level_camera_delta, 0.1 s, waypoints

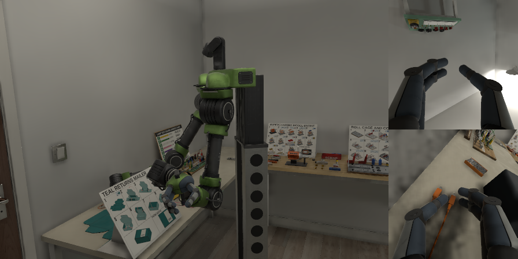R -439 698 1846, 35 47 81, 89 -42 -14, 19, tips 0 -19 145, 12 18 147, -12 17 147. L -51 361 837, 7 21 -98, 97 -23 2, 21, tips 0 20 145, 12 -18 146, -12 -19 146. Base. Camera 1500, -1 17 99, 100 4 0

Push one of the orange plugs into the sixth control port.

R500505501500499500499i500500500m500500500 L499501500500500500500t500500500i500500500m500500500 B500500500
